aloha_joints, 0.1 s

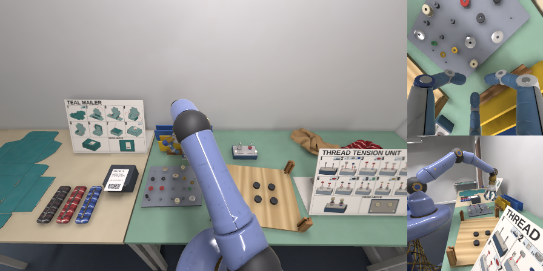R joints -11 55 -15 69 18 68 -4, 605 45 99, -16 6 -99, 99 -5 -16, 36, tips 0 -26 132, 23 13 133, -22 13 133. Torso joints 580. Base. Camera 18 126 789, 69 -22 -69, -31 -95 0
[-0.196, 0.956, -0.268, 1.196, 0.306, 1.188, -0.066, 0.26, 0.000, -0.026, 0.132, 0.023, 0.013, 0.133, -0.022, 0.013, 0.133, 0.580, 0.000, 0.000, 0.000]

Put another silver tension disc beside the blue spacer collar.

[-0.253, 1.017, -0.242, 1.127, 0.324, 1.208, 0.018, 0.26, 0.000, -0.026, 0.133, 0.023, 0.014, 0.133, -0.023, 0.013, 0.133, 0.580, 0.000, 0.000, 0.000]
